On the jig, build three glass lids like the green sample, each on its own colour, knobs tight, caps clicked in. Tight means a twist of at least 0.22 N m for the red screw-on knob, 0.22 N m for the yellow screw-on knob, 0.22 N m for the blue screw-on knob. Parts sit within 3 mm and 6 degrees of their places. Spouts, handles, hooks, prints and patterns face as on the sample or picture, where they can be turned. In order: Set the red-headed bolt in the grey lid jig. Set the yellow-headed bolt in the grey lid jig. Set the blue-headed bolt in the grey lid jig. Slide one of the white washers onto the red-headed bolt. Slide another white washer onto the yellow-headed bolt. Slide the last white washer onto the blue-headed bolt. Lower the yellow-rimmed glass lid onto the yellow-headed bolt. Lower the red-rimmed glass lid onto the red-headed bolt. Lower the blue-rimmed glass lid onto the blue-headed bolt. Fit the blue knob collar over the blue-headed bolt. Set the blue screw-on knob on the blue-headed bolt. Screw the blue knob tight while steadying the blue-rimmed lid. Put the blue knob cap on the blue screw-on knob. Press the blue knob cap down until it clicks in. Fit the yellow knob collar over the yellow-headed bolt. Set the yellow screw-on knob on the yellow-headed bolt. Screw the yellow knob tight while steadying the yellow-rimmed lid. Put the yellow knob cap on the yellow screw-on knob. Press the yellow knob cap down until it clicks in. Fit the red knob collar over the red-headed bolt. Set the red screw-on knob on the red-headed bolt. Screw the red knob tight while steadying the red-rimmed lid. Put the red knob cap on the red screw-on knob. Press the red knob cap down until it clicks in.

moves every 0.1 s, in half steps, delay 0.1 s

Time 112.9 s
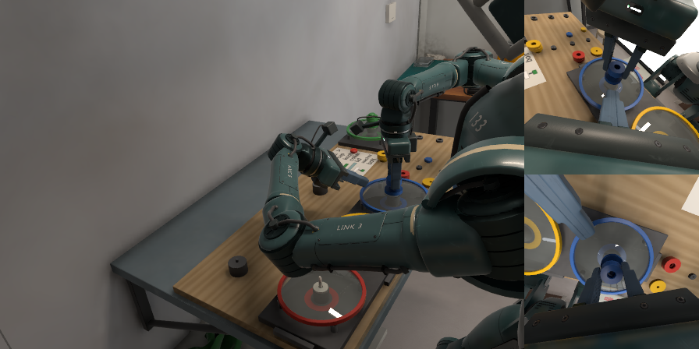C529 R567637469500600500518500598034e626586516 L550633468583554514517500401000e504608385

R502504501502620501500
R502504501503618500500
R502504501500618500500
R500504503500618500500e500500500
R502504501500618500500
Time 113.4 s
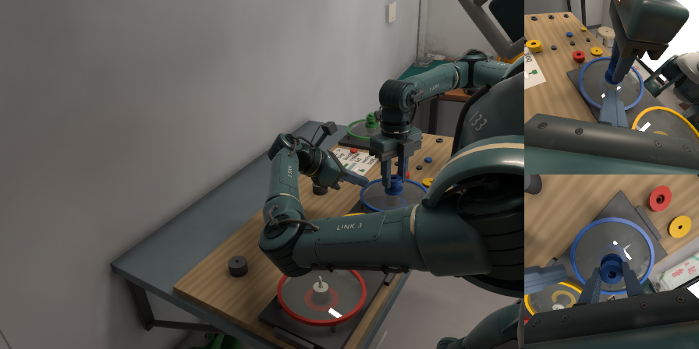C529 R567637469500600500594500533034e626588515 L550633468583554514517500401000e504607385

R502504501500618500500
R502506501500620500500
R502506501500618500500
R502506501501618498500
R502506501500618500500
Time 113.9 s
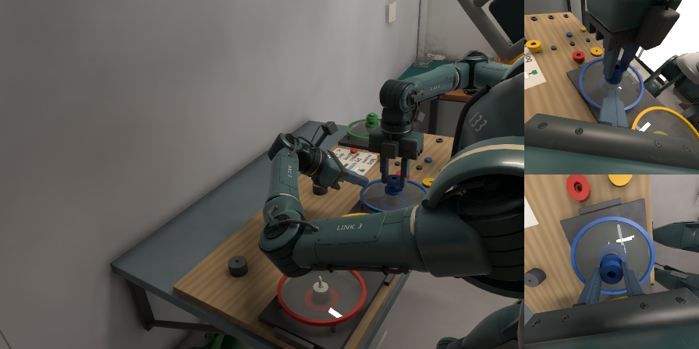C529 R567637469499600500576501435034e627589515 L550633468583554514517500401000e504608385

R502506501500618500500e498500499
R502506501500620500500
R500506500500620500500
R500506500500618500500
R500506500500618500500
